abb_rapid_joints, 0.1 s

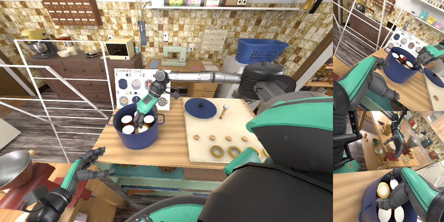R joints 84 57 -94 97 120 -62 -73, 442 -161 186, 6 2 -100, -19 98 0, 79, tips 15 0 124, 24 94 125, 6 94 125, -10 39 64, -22 39 59. L joints -26 25 -9 134 46 -38 43, 354 57 169, 12 -87 -47, -99 -14 0, 90, tips 15 6 124, 21 -99 125, 4 -100 125, -13 -100 121, -28 -100 105. Torso joints 394. Base. Head -32 42. Camera 78 -42 599, 62 -39 -68, -52 -85 1
T_ROB_R: MoveAbsJ [83.8,57.2,-93.7,96.6,119.7,-62.4,-73.4], vmax, fine, tool0;
T_ROB_R: g_MoveTo 79.2;
T_ROB_R: Set_thumb [14.8,-0.3,124.3];
T_ROB_R: Set_index [23.7,93.7,125.3];
T_ROB_R: Set_middle [6.5,94.1,125.4];
T_ROB_R: Set_ring [-9.8,39.4,64.4];
T_ROB_R: Set_little [-21.5,39.4,58.9];
T_ROB_L: MoveAbsJ [-25.6,25.3,-8.8,134.0,45.7,-38.0,43.4], vmax, fine, tool0;
T_ROB_L: g_MoveTo 90.1;
T_ROB_L: Set_thumb [15.0,5.5,124.4];
T_ROB_L: Set_index [20.9,-99.3,125.3];
T_ROB_L: Set_middle [4.0,-99.7,125.5];
T_ROB_L: Set_ring [-12.6,-100.5,121.4];
T_ROB_L: Set_little [-28.2,-100.2,104.6];
Set_torso [394.3];
Set_base [0.0,0.0,0.0];
Set_head [-31.5,42.3];

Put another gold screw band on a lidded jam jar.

T_ROB_R: MoveAbsJ [81.5,71.9,-93.5,108.4,117.8,-59.6,-74.3], vmax, fine, tool0;
T_ROB_R: g_MoveTo 80.3;
T_ROB_R: Set_thumb [15.1,0.0,124.3];
T_ROB_R: Set_index [23.7,94.2,125.3];
T_ROB_R: Set_middle [6.4,94.7,125.3];
T_ROB_R: Set_ring [-9.8,40.1,65.0];
T_ROB_R: Set_little [-21.5,39.3,58.9];
T_ROB_L: g_MoveTo 90.2;
T_ROB_L: Set_thumb [14.9,5.6,124.3];
T_ROB_L: Set_index [21.0,-100.2,125.6];
T_ROB_L: Set_middle [4.0,-99.6,125.5];
T_ROB_L: Set_ring [-12.7,-101.0,121.2];
T_ROB_L: Set_little [-27.7,-100.9,104.3];
Set_base [-0.1,-0.1,0.0];
